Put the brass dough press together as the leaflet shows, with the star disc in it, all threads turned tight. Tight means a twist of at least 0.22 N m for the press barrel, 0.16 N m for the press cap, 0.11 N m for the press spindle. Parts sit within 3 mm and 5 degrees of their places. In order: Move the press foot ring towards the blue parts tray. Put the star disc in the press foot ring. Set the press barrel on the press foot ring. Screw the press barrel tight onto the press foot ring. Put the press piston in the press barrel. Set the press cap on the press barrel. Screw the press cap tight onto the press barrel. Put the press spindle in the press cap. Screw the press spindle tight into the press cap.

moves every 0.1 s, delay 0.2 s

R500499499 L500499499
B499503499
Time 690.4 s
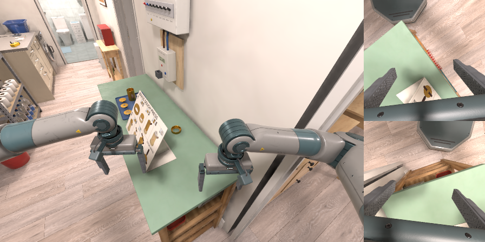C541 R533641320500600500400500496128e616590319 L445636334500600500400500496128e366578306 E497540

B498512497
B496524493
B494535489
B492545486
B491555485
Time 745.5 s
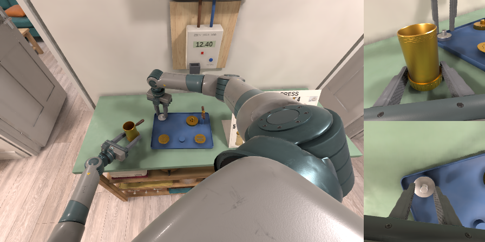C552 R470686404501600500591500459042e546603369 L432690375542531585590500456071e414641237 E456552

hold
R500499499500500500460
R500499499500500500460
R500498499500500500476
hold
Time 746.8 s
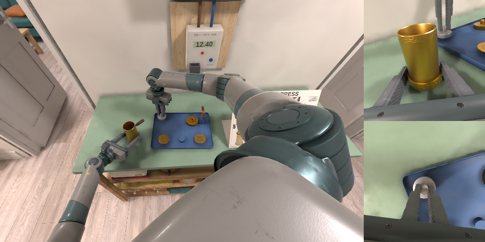C552 R469682403500600501591500459017e546602369 L432690375542531585590500456071e414641237 E456552

R451448458
R446456453
R443463450
R441472448500499500500
R443481449
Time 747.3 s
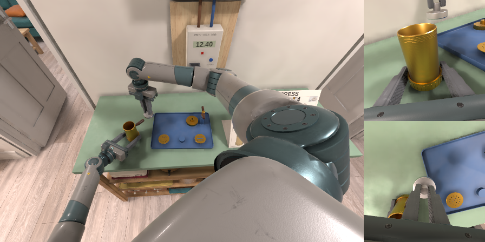C552 R452662389500600501591500459016e537598372 L432690375542531585590500456071e414641237 E456552

R452494457
R465505468
R480508481
hold
R497502496
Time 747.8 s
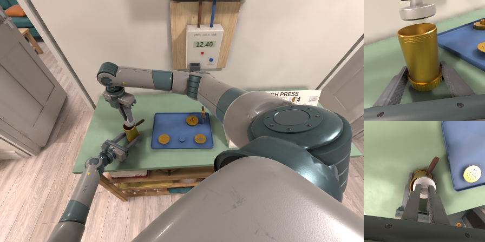C552 R432658373501600501592499460016e518599369 L433690375542531585590500456071e415641237 E456552

hold
hold
hold
R500500499
R500503500499500500500
R500508500
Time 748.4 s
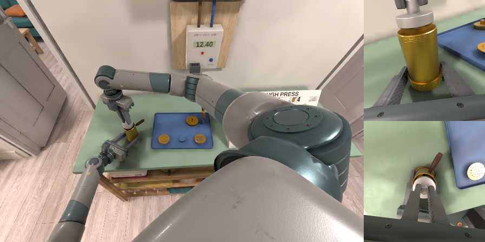C552 R431659371500600501592500460016e515600367 L432690375542531585590500456071e414641237 E456552

R500513499
R500520499
R500526498
R500530498
R500531498
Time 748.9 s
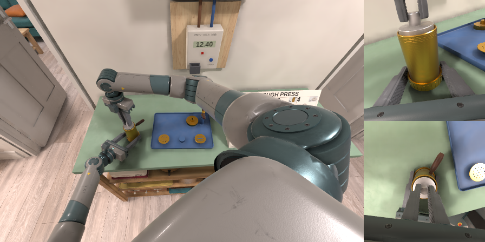C552 R431664372501600499592499460016e515602367 L432690375542531585590500456071e414641237 E456552

R500526499
R500520499
R500512499
R500505498501500500510
R500501498501500500506
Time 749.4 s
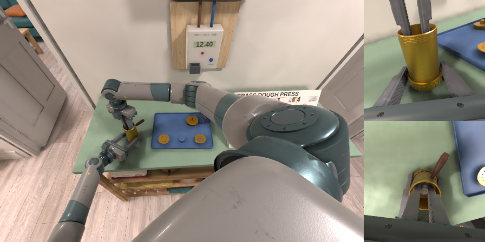C552 R431675372501600499592499460016e515606364 L432690375542531585590500456071e414641237 E456552

hold
hold
hold
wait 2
R500486499
R500472499
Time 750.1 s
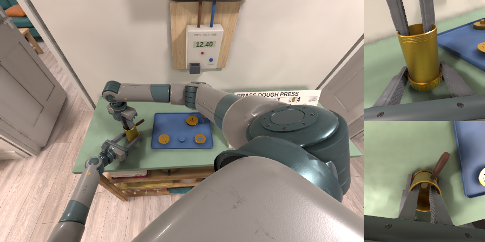C552 R431676372501600500592500460022e515607364 L432690375542531585590500456071e414641237 E456552

R500454499
R504444500500499500500
R522449505499494500500
R543462512499488500500
R563482518499479500500
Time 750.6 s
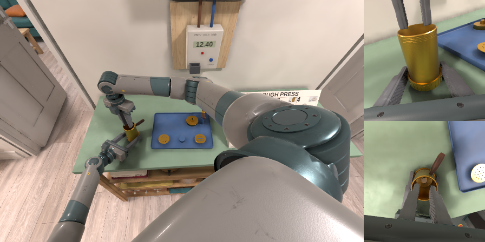C552 R431663372500600501592500461022e515603366 L432690375542531585590500456071e414641237 E456552

R572496522500472500528
R576506522500467500500
R576511522500465499500
R576514521500465499500
R575516522500464499500
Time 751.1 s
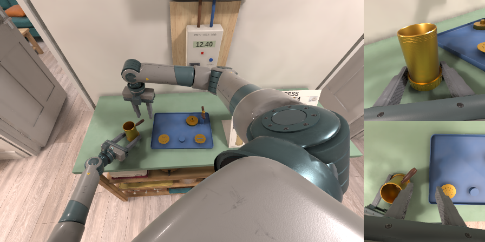C552 R456658380500600500600500492050e537596372 L432690375542531585590500456071e414641237 E456552

R575518522500464500500
R575520522499464500500
R574522521499464500500
R573524521500464500500
R570527520500464500500
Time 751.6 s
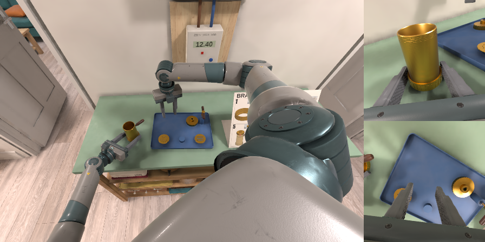C552 R485665389500600500591500541051e566590371 L432690375542531585590500456071e414641237 E456552

R565529519501465500500
R552529515500470500500
R537527510500476500500
R521518505500485500500
R510509502
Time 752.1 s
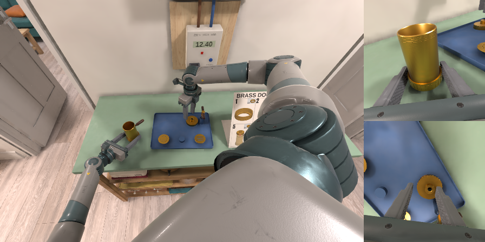C552 R511677396500600499563501578051e585583366 L432690375542531585590500456071e414641237 E456552

hold
hold
hold
R499505498501500499500
R499510497
R499515496
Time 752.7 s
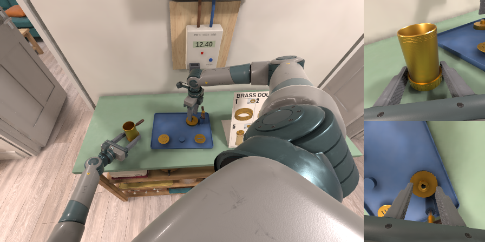C552 R515680398500600499555501583050e587582365 L432690375542531585590500456071e414641237 E456552

R500515497
R500513498
R500509498
hold
hold
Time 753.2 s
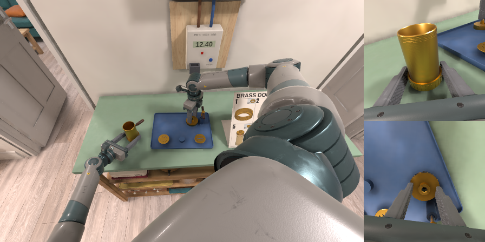C552 R515686397501600500555500583050e586585365 L432690375542531585590500456071e414641237 E456552

hold
R500499499501500500460
R500499499500500500460
R500499499500500500467
hold
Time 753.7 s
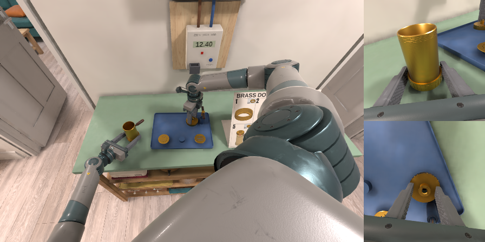C552 R514687397501600500555499583033e586586365 L432690375542531585590500456071e414641237 E456552

hold
hold
R494488497500482500500e497494504
R486477495500463500500e495490506
R470467490500443501500
R456463485500432500500
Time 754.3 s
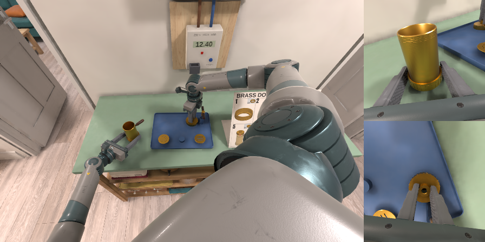C552 R514686397501600500548500588025e585586365 L432690375542531585590500456071e414641237 E456552

R443464481500426500500
R436465479500424500500
R432468478500423500500
R430470477500423500500
R430472477500422500500
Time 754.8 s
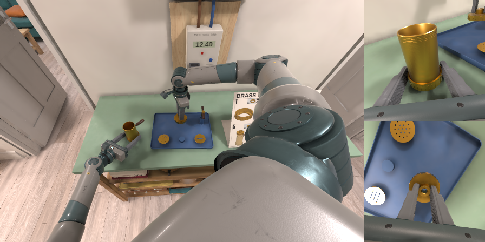C552 R495673391500600500457500590025e577584370 L432690375542531585590500456071e414641237 E456552

R429474476500422500500e438499514
R429476476500423500500e434496512
R428478476500423500500e431494510
R428479476500423500500
R428482476500423501500
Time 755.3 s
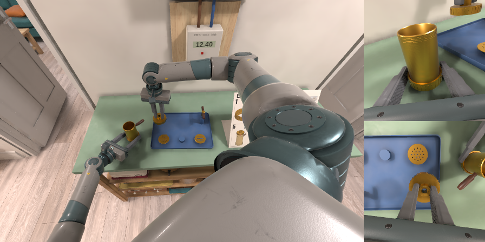C552 R467663383500600500400500505025e554585376 L432690375542531585590500456071e414641237 E456552

R429485476500423501500
R433491477501423501500
R445499481501428501500
R459505486501437501500
R476506491501457501500
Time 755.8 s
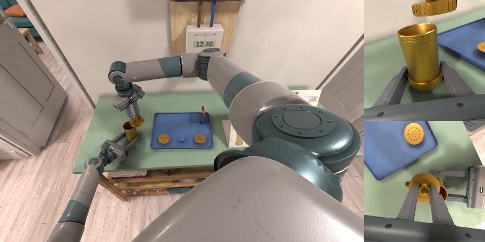C552 R439657374500600499447499415025e526582377 L432689375542531585590500456071e414641237 E456552

R489503495501476501500
hold
R499498498500497500500
hold
hold
